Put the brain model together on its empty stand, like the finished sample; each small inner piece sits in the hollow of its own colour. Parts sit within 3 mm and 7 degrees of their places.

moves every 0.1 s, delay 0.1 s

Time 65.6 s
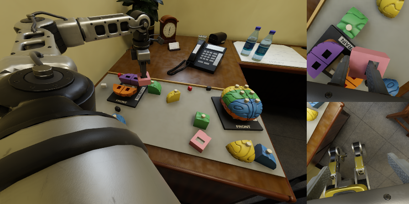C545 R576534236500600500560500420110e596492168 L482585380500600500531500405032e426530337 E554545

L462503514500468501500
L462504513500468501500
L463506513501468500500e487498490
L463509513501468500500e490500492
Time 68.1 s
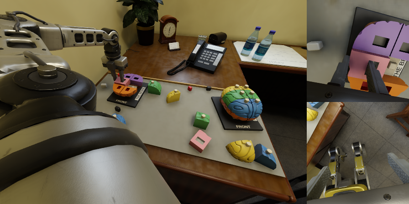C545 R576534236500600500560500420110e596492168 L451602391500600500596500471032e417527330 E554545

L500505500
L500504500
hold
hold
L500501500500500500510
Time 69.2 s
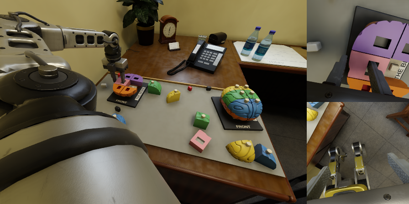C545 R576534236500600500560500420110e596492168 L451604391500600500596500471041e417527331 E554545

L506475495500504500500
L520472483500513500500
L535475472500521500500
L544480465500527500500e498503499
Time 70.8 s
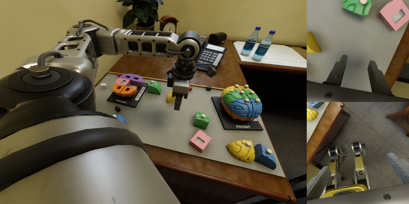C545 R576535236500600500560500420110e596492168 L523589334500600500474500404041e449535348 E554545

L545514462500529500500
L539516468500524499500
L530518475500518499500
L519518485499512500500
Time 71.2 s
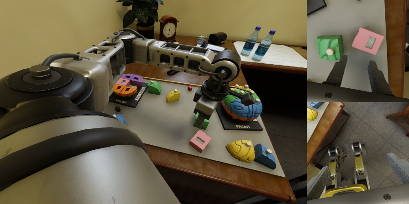C545 R576534236500600500560500420110e596492168 L541595320500600501438500422041e474541349 E554545

L509515493499506500500
L503508497
hold
hold
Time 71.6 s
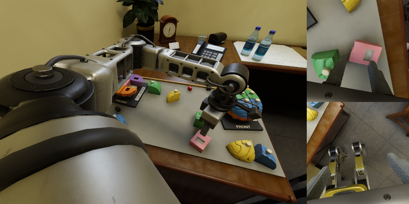C545 R576534236500600500560500420110e596492168 L545600316499600500432499427041e481544348 E554545

L500500501
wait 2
L500502500
L499509500
L499518500
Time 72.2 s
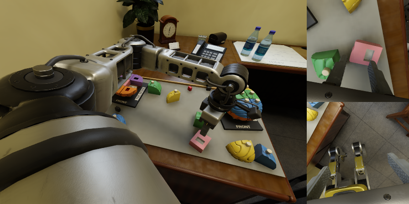C545 R576534236500600500560500420110e596492168 L545601317500600500432500427041e481544348 E554545

L500522500
L500522500
L500518500
L500513500
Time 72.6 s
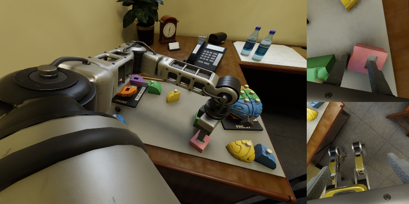C545 R576534236500600500560500420110e596492168 L545610317499600500432499427041e480548347 E554545

L500507500
hold
hold
L500500500500501500460
hold
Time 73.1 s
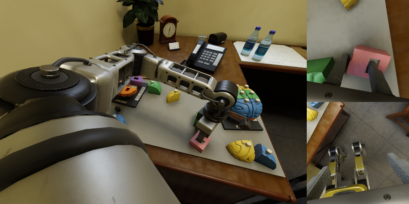C545 R576534236500600500560500420110e596492168 L545613317500600500432500427041e480549347 E554545

hold
hold
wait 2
L499487500
L497474503500501500500e495485505
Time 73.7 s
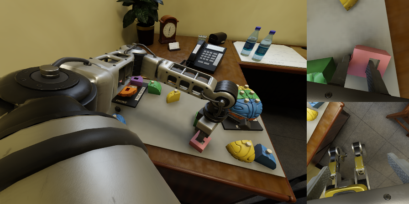C545 R576534236500600500560500420110e596492168 L545613317500600500431500427032e480549347 E554545

L488464513500506500500
L477461523500511500500
L468465532500515500500
L462473537500517500500
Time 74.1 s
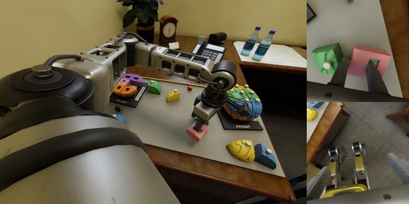C545 R576534236500600500560500420110e596492168 L540598322500600500425500434032e473541349 E554545

L460480540500519501500
L459484541500520501500
L459488542500520500500
L458491543500520500500
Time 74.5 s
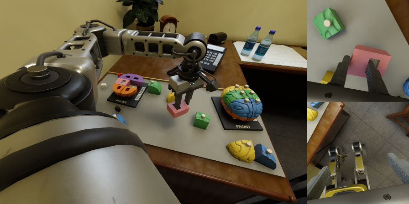C545 R576534236500600500560500420110e596492168 L522589339500600500410500457032e450535348 E554545

L457494543501520501500
L458496542501520501500
L458499542500521501500
L458502543500521500500
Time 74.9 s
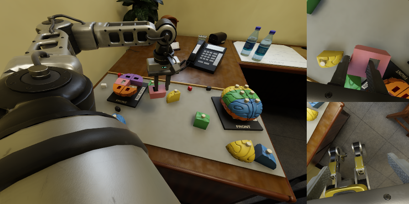C545 R576534236500600500560500420110e596492168 L503586357500600500401500486032e433531341 E554545

L458505542500520500500
L460509540501519501500
L466513534501517501500
L474515526501513500500
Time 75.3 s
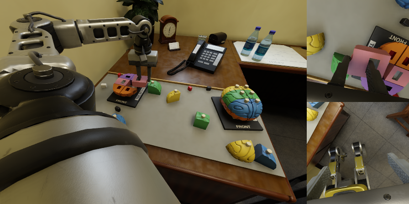C545 R576534236500600500560500420110e596492168 L484588375500600500401500516032e424529336 E554545

L484515516501508500500
L492513507500504501500
L498508502
L500503501
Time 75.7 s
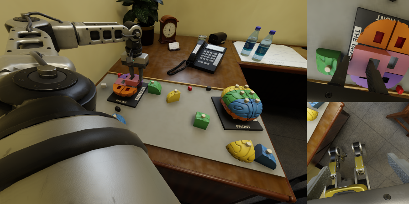C545 R576534236500600500560500420110e596492168 L476594383500600500404500530032e423529335 E554545

hold
hold
hold
L500502499
L500504500
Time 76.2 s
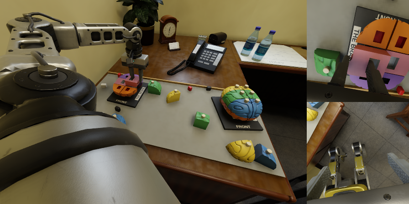C545 R576534236500600500560500420110e596492168 L476595383499600500404499530032e423529335 E554545

L500506500
L500506500
L500505500
L500505500
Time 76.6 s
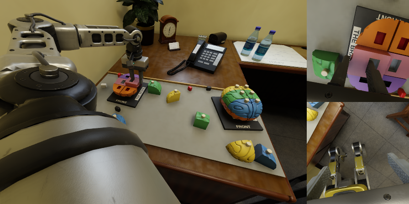C545 R576534236500600500560500420110e596492168 L476598383499600500404499530032e424529336 E554545

L500505500
L500505500
L500505500
L500506500
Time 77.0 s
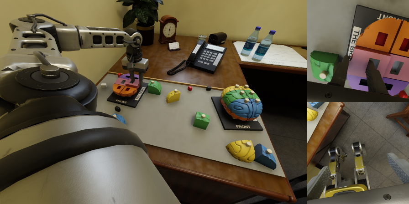C545 R576534236500600500560500420110e596492168 L476600383499600500404499530032e424529336 E554545

L500506500
L500505500
L500505500
L500504500
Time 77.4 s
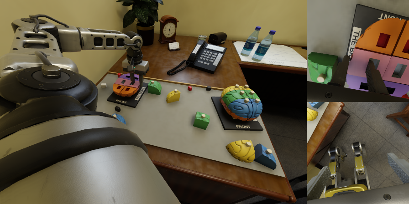C545 R576534236500600500560500420110e596492168 L476603383499600500405499530032e424530336 E554545

L500502500
L500501500
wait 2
L500501500500501499510
L500501500500501499509
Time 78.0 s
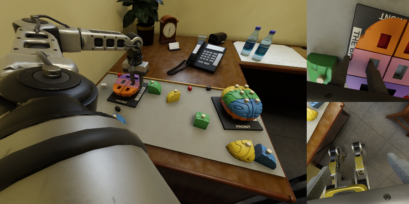C545 R576534236500600500560500420110e596492168 L476603383499600500405499530032e425530337 E554545

L500501500500500500500
hold
L500500500
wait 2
L502488500500498500500
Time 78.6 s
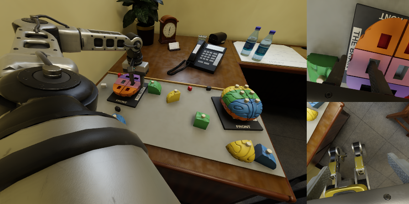C545 R576534236500600500560500420110e596492168 L476604383500600500405500530041e425530336 E554545

L505478500500495500500
L517477502499484500500
L529481503498472500500
L534487504498467500500
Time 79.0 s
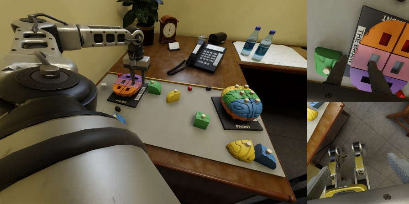C545 R576534236500600500560500420110e596492168 L479596384500600499402500519041e426530337 E554545

L535491504498466500493e526505515
L535495503498466500500e527503514
L535496503498466499500
L535497504498465498500
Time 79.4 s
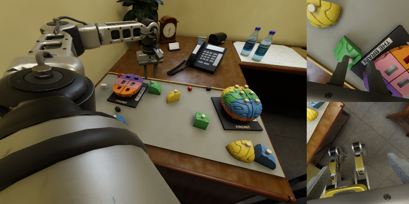C545 R576535236500600500560500420110e596492168 L495592385501600496405500468034e437533344 E554545

L536498504498465498500
L536500504498466498500
L536500504499466498500
L535501505499466498500
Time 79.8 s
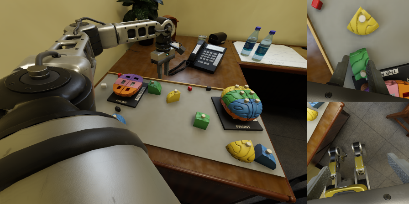C545 R576535236500600500560500420110e596492168 L510591387506600495434500425034e449535348 E554545

L535502505499466498500
L536503505500465498500
L536504505500465498500e528501502
L535506505500466497500e527500501
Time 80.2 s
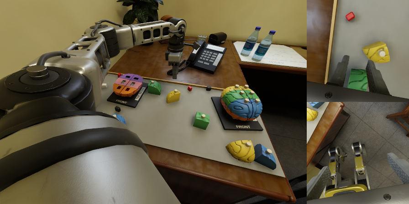C545 R576535236500600500560500420110e596492168 L526592390510599498481500402034e461537350 E554545

L534508505501466497500
L533512505501468498500
L529515505501471498500
L520515504501480499500
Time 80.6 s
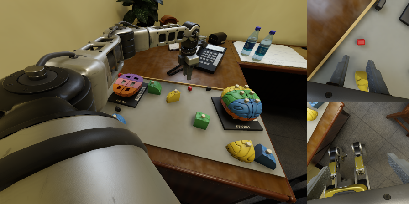C545 R576534236500600500560500420110e596492168 L541596392513599504532500405034e474538350 E554545

L510513502501489499500
L504508500
L501503500
hold
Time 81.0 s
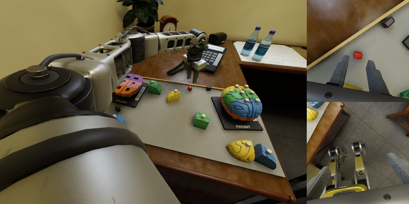C545 R576534236500600500560500420110e596492168 L547601394514599508551500414034e480540349 E554545

hold
L500509500497500506500
L500518499494500510500
L501522498494500509500
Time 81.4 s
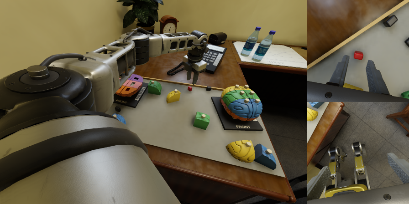C545 R576534236500600500560500420110e596492168 L547604394508600505550500414034e483540348 E554545

L500523499497500507500
L500520500499500504500
L500514500
L500507500
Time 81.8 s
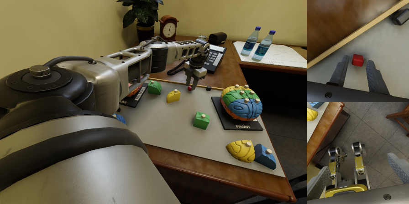C545 R576535236500600500560500420110e596492168 L547613393500600500551500414034e497544343 E554545

hold
hold
L500500500500500500466
hold
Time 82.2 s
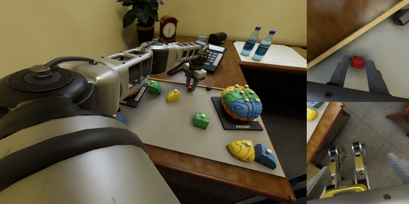C545 R576535236500600500560500420110e596492168 L547614393500600500550500414029e497545343 E554545

hold
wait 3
L499487500
L496474500500501500500
L484466497500505500500
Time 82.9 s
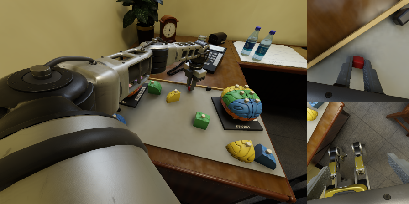C545 R576535236500600500560500420110e596492168 L547612393500600500550500414021e496544344 E554545

L472464493499508500500
L459467491499511500500
L450472489499514500500
L445478488499516500500
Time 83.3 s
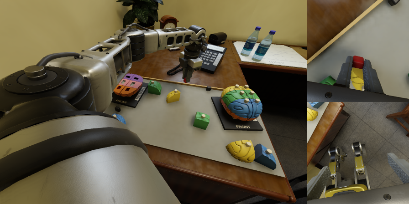C545 R576535236500600500560500420110e596492168 L536597390500600501540501408021e476537350 E554545

L442484487499517500500
L440489487499518500500
L440492487499518500500
L440495487499517501500
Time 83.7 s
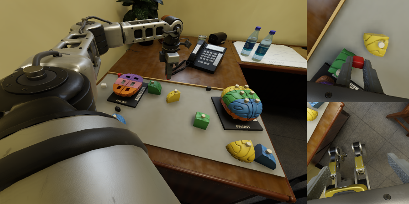C545 R576535236500600500560500420110e596492168 L511589385501600501516501401021e448533348 E554545

L440498487500517501500
L440502487500517500500
L441506487499517500500
L449510488499515501500e464492472
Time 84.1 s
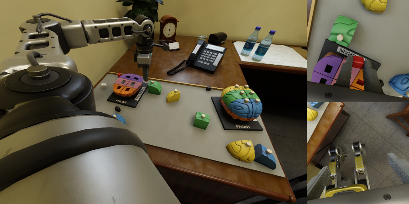C545 R576535236500600500560500420110e596492168 L485588378500600501490501401021e425530337 E554545

L459514491500512501500e473496476
L472515495500508500500
L485514497499504500500
L494509499
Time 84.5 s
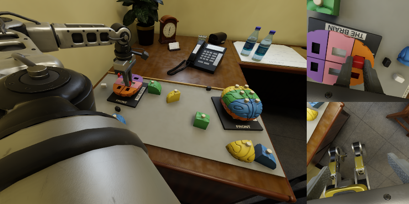C545 R576534236500600500560500420110e596492168 L466594374500600501472501404021e413527326 E554545

L498504500500501500500
hold
hold
hold
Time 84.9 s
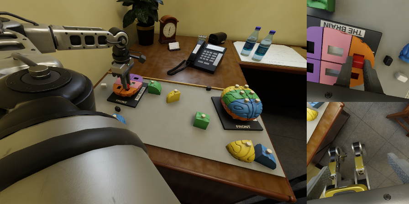C545 R576534236500600500560500420110e596492168 L465596373500600500470500405021e413527326 E554545

L500501500
L501503499
L501505499
L500505500
L500505500
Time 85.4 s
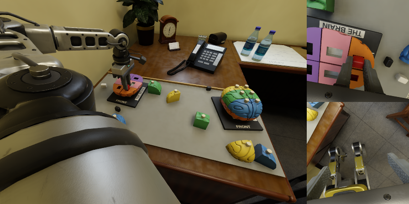C545 R576534236500600500560500420110e596492168 L465598373500600500470500405021e413527326 E554545

L500505500
L500505500
L500505500
hold
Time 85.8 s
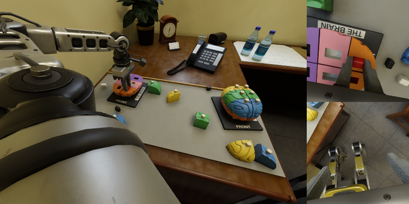C545 R576534236500600500560500420110e596492168 L465600373500600500470500405021e413527326 E554545

hold
L500501500500500500510
L500501500500500500509
hold
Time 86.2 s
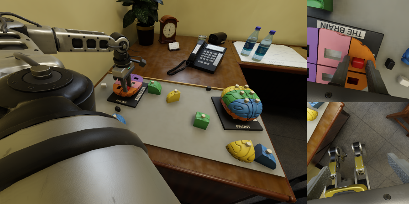C545 R576534236500600500560500420110e596492168 L465601373500600500470500405031e413527326 E554545

hold
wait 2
L500490501500499500500
L499480503500497500500
L494478513500488498500
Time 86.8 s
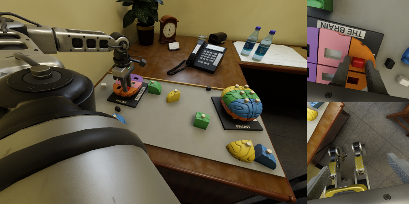C545 R576534236500600500560500420110e596492168 L465599373500600500470500405030e413527326 E554545

L489482524499478496500
L487487530499473494500
L487492533500471494500
L486496534501470494500
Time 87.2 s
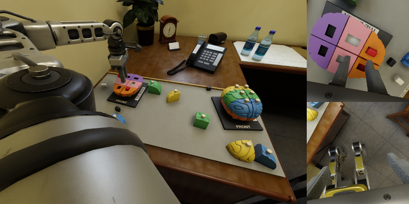C545 R576534236500600500560500420110e596492168 L461591382506600500498500400030e413527326 E554545

L485499534501470494500
L485500535502470494500
L485501535503470495500
L485503535504470495500
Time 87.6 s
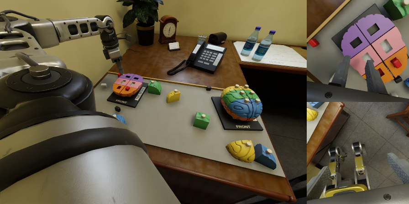C545 R576534236500600500560500420110e596492168 L454590397514599506543499410030e416527329 E554545

L485505536505470496500
L484508536505470496500
L484511535505471497500
L486514531505474498500
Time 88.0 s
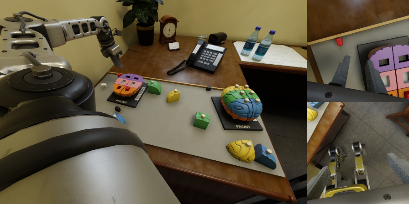C545 R576534236500600500560500420110e596492168 L447592413515597519579499439030e421529333 E554545

L488517525505479498500
L492516515503486499500
L496513507502493500500
L499508503
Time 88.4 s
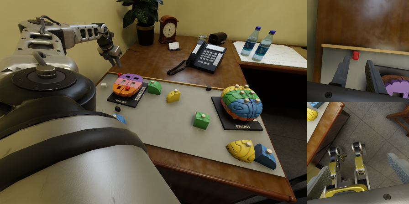C545 R576534236500600500560500420110e596492168 L442599423511595528594499467030e427531338 E554545

hold
hold
hold
L500509500500498500500
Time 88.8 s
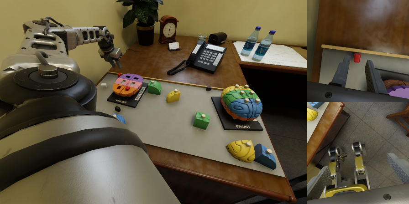C545 R576534236500600500560500420110e596492168 L441601424510595530595500469030e427532338 E554545

L501518500500497500500
L502523501500497500500
L501522501
L500518500500499500500
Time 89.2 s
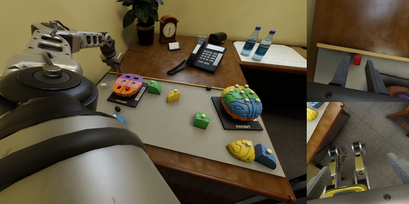C545 R576534236500600500560500420110e596492168 L442608424509595530596500473030e429533340 E554545

L499513500
L500507500
hold
hold
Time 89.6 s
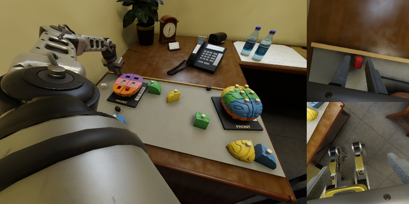C545 R576534236500600500560500420110e596492168 L442613424508595530596500473030e432535341 E554545

L500499500500500500470
hold
L500500500
hold
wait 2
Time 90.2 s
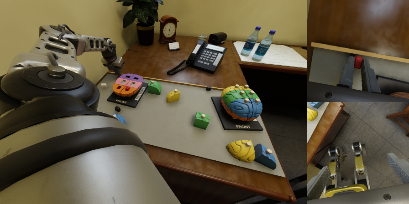C545 R576534236500600500560500420110e596492168 L442613424508595530596500473015e432535341 E554545

L500486499
L501472495
L504464483
L508463470500501500500
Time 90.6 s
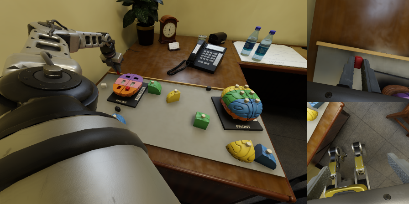C545 R576534236500600500560500420110e596492168 L442605423508595530596500473015e428533339 E554545

L510467457
L512474447499501500500
L514483441e469482464
L514491438499502499500e474485465
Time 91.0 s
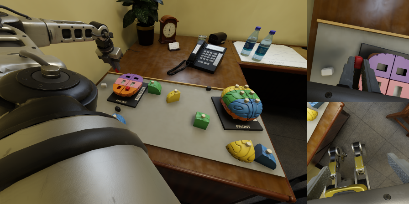C545 R576534236500600500560500420110e596492168 L447592403508595531596501472015e413524325 E554545

L513500443e479488468
L511507451
L509511466
L505513480499501500500
